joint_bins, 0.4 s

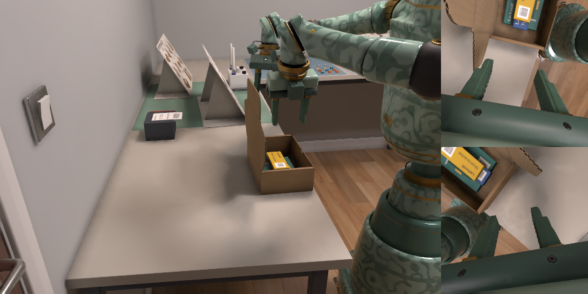R joints 77 34 -68 97 111 -107 33, 517 -122 1006, 11 23 -97, 86 -51 -2, 46. L joints 92 49 -82 103 127 -103 3, 481 202 1038, 1 -20 -98, -99 -13 2, 59. Torso joints 349. Base. Camera 607 1050 1370, 5 -90 -43, -100 -4 -4

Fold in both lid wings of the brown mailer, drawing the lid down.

137 110 140 76 151 109 46 107 119 116 140 71 132 129 82 137 128 128 128 128
